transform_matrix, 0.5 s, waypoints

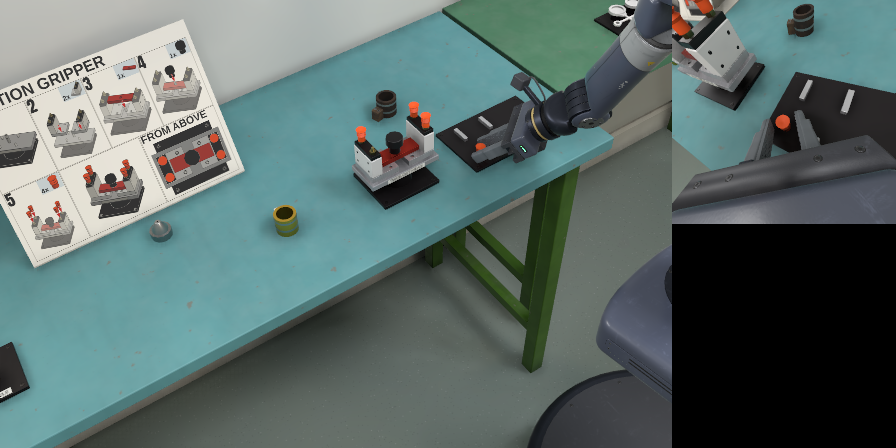R 534 35 24, 67 38 -64, 50 -87 0, 33. Base. Camera -203 880 1030, 57 -38 -73, -63 -77 -9
matrix: 0.551 0.502 0.667 0.534 0.322 -0.865 0.384 0.035 0.769 0.003 -0.639 0.024; gripper: 0.033
base: 0.000 0.000 0.000

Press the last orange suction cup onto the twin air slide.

matrix: 0.552 0.499 0.668 0.535 0.321 -0.867 0.382 0.035 0.769 0.003 -0.639 0.025; gripper: 0.000
